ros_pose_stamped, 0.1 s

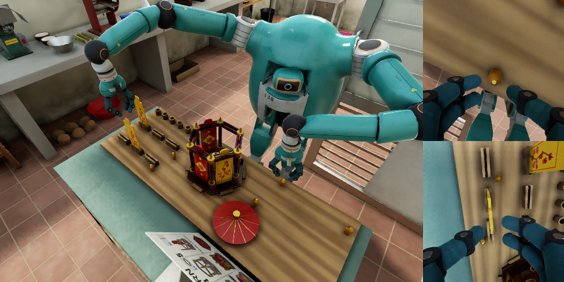R 529 -484 241, -7 0 -100, -98 16 7, 19, tips 0 -19 145, 12 18 146, -12 18 147. L 377 128 79, -2 6 -100, 25 -97 -7, 29, tips 0 24 145, 12 -22 146, -12 -22 147. Base. Camera 960 189 776, -60 -39 -70, -52 85 -2
right_pose: {position: {x: 0.5289, y: -0.4836, z: 0.2409}, orientation: {x: 0.647, y: -0.762, z: -0.025, w: 0.028}}
right_gripper: {position: 0.0193}
right_thumb: {thumb_x: 0.0000, thumb_y: -0.0186, thumb_z: 0.1452}
right_index: {index_x: 0.0115, index_y: 0.0175, index_z: 0.1463}
right_middle: {middle_x: -0.0115, middle_y: 0.0179, middle_z: 0.1468}
left_pose: {position: {x: 0.3774, y: 0.1283, z: 0.0791}, orientation: {x: -0.991, y: -0.127, z: 0.008, w: 0.033}}
left_gripper: {position: 0.0289}
left_thumb: {thumb_x: 0.0000, thumb_y: 0.0238, thumb_z: 0.1451}
left_index: {index_x: 0.0115, index_y: -0.0221, index_z: 0.1465}
left_middle: {middle_x: -0.0115, middle_y: -0.0222, middle_z: 0.1466}
base: {forward: 0.0000, left: 0.0000, turn_left: 0.000}

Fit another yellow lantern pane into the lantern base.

right_pose: {position: {x: 0.5298, y: -0.4832, z: 0.2299}, orientation: {x: 0.647, y: -0.762, z: -0.025, w: 0.028}}
right_gripper: {position: 0.0196}
right_thumb: {thumb_x: 0.0000, thumb_y: -0.0188, thumb_z: 0.1452}
right_index: {index_x: 0.0115, index_y: 0.0177, index_z: 0.1462}
right_middle: {middle_x: -0.0115, middle_y: 0.0184, middle_z: 0.1468}
left_pose: {position: {x: 0.3773, y: 0.1283, z: 0.0790}, orientation: {x: -0.991, y: -0.127, z: 0.008, w: 0.033}}
left_gripper: {position: 0.0292}
left_thumb: {thumb_x: 0.0000, thumb_y: 0.0231, thumb_z: 0.1451}
left_index: {index_x: 0.0115, index_y: -0.0220, index_z: 0.1465}
left_middle: {middle_x: -0.0115, middle_y: -0.0225, middle_z: 0.1466}
base: {forward: 0.0001, left: 0.0000, turn_left: 0.000}
